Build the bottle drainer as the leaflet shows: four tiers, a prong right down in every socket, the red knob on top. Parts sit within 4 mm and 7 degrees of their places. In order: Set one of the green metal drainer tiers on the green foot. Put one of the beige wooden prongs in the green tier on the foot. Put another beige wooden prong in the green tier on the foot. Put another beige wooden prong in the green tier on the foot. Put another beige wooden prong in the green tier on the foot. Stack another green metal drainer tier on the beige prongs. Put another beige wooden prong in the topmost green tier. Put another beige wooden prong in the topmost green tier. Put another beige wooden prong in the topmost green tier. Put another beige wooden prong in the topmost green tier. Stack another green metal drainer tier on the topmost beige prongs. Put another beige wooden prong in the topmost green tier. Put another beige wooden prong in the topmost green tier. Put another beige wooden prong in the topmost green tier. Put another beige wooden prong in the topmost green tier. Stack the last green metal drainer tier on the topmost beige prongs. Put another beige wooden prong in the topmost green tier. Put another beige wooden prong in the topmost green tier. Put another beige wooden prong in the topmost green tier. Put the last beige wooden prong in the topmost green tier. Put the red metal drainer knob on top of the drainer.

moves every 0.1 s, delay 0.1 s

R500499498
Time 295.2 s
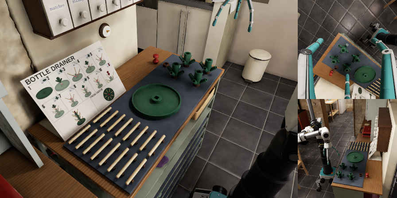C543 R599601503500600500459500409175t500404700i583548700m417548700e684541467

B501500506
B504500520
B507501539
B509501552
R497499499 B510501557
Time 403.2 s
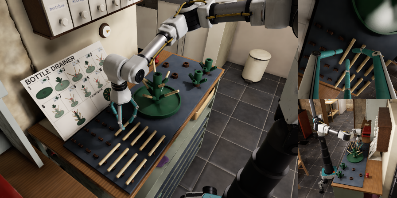C543 R468672396500600500583500445038t500475699i522513699m478513700e536575452

R501511499
hold
hold
hold
hold
Rt500505501i493496500m507496500
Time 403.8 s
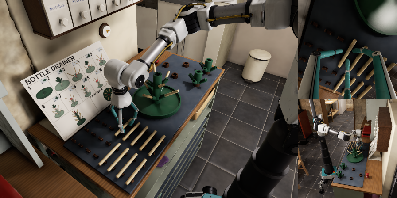C543 R468676396500600501584500445038t500475699i522513699m478513700e536577451

hold
Rt500506501
Rt500508500
Rt500508499
Rt500506499
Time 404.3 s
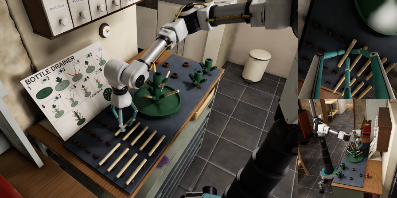C543 R468676396500600501584500445021t500485700i516509700m485509700e536577451

Rt500504499
Rt500506499i499499500m500498499
Rt500507499i499498500
Rt500508499i499496500m500496499
Ri499495499m501495499
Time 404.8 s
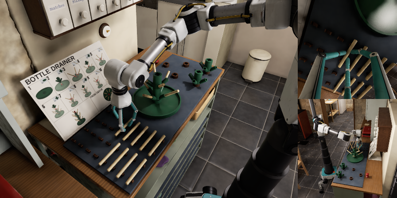C543 R468676396500600501584500445019t500489700i515510700m484510699e536577451

Rt500507498i498493499m501494500
Rt500507497i498492498m502493499
hold
R501495499
R501489499
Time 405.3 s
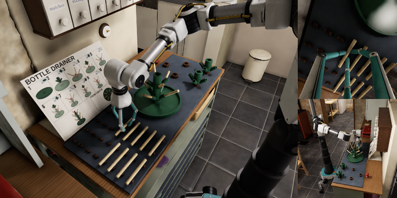C543 R468676396500600501584500445018t500488700i515508700m485509700e536577451

R503477500501501500500
R506466502502503500500e500481509
R512452506504505499500
R517440510507507497500
R524432515509509496500
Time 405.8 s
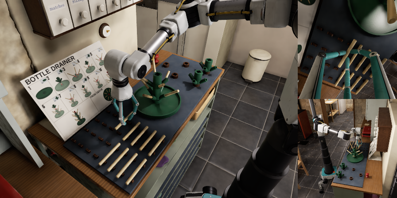C543 R470664397501600503582501442018t500488700i515508699m485509700e537572454

R529427518511511495500
R534427523512512493500e506460515
R539429526513514492500e507460514
R544437531514515491500e510458515
R551448536515516489500
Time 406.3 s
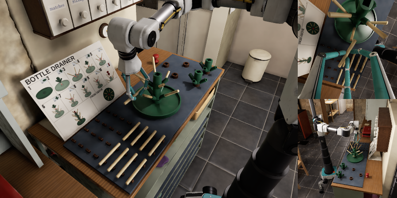C543 R483636407509598518572506430018t500488700i515508699m485509700e539557460

R557465541515517487500e517445515
R561482545515517486500e519447514
R563496547515518485500e519451512
R564508548514519484500e519475513
R560513547514519482500e517491513
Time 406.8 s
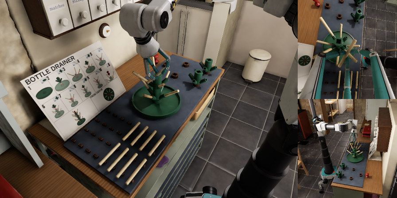C543 R508625427531589533555511417018t500488700i515508699m485509700e546537467

R555514545513519481500
R544514538511517482500
R531513529509515484500
R517513518506510488500
R505511509504506493500
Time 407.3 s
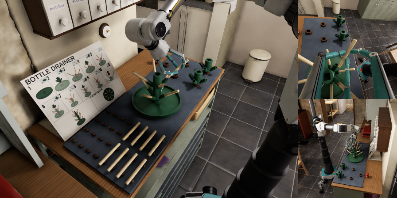C543 R528630444559573534536514408018t500488700i515508699m485509700e551537471

R499507502
R498503499501501499500
hold
hold
hold
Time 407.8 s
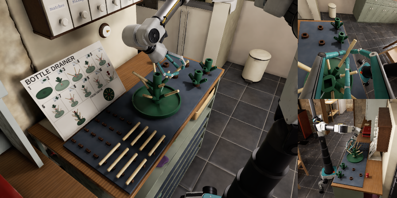C543 R529632445564569534533515407018t500488700i515508699m485509700e549540469

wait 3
R499501499
R497502500500500501500
R495504500
R495504499
R494505498
R493506497
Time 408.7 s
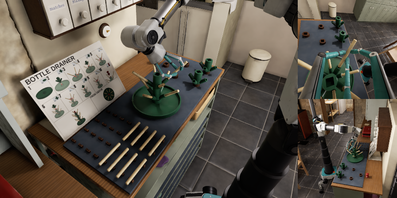C543 R527634445563570533533515407018t500488700i515508699m485509700e548541469

R492508496
R491509497
R492509497
R492508497
R493506497
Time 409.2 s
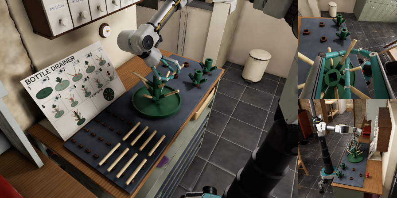C543 R523638445563570534533515407018t500488700i515508699m485509700e545543466

R495504497
R497503498
Re498500498
R500500498
hold
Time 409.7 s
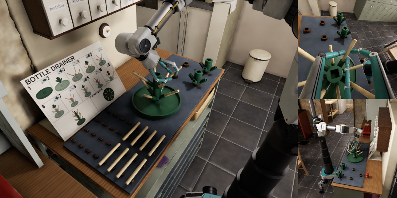C543 R521640444563570534533515407018t500488700i516508699m485509699e543545465

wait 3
Rt500501500i500501500m499500500
R500498499t500499500i500500501m500500501
R501492498i501500500m499500500
R503483498500501501500t500499500i501500500m498500500
R508469501499503504500t500498499i502501499m497501499
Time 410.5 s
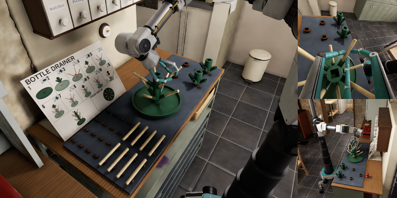C543 R521639444563570534533515407021t500486701i516509700m485509700e543544464

R514456507498506507500t500497500i503501500
R524447517496510512500t500489500i507504500m493504500e558468540
R534446526494514516500t500490500
R542459533494516519500t500493499i503502500m497502500
R547479536494517521500i499500500
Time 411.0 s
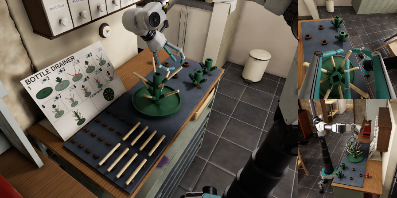C543 R527623448557578525522515404038t500476700i523513700m478513699e559534476

R550505539495517521500
R552527541495517522500
R553543542496516522500
R553551541497516523500
R551549538498516524500
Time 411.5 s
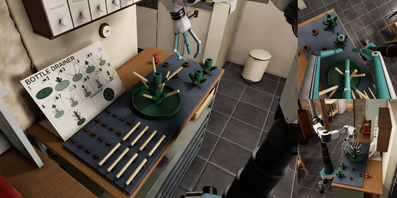C543 R545627464533594506495509400039t500474699i522513700m477513699e605543492

R547545533499516524500e618544472
R537537525500513521500
R526530516501509516500
R514523508501505509500
R506516503
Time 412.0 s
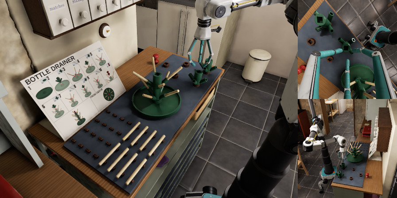C543 R560645477504600500473501404039t500474699i522513700m477513699e648559484

R502508501500501502500
R501503500
hold
hold
hold
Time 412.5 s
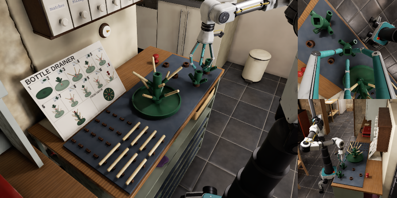C543 R562650478499600500471500404039t500474699i522513700m477513699e652560482

hold
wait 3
R499499499
hold
hold
hold
